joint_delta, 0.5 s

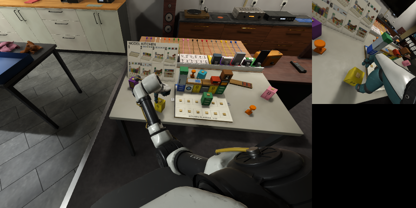R joints 26 -6 85 -35 -88 51, 536 -273 116, 0 1 -100, 57 -82 -1, 64, tips 15 8 124, 24 86 126, 7 86 125, -10 40 66, -21 39 60. Torso joints 443. Base. Head -24 50. Camera 62 -33 695, 58 -26 -77, -41 -91 0

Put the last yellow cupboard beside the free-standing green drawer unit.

R478503465501554525499t500500500i500500500m500500500r500500499l500500500 B500500500
